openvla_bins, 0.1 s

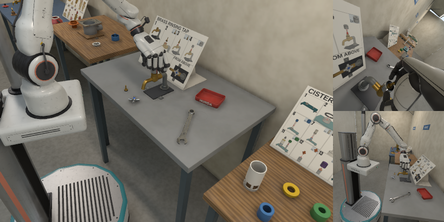R -56 -196 1201, 0 79 61, 79 38 -48, 26, tips 23 33 155, 24 99 157, 9 62 105, -14 57 91, -30 55 83. Base. Camera 1570, 4 -78 -62

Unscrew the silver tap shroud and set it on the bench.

127 128 128 126 159 151 47 128 128 128 128 128 128 128 128 128 128 128 128 128 128 128 128 128 128
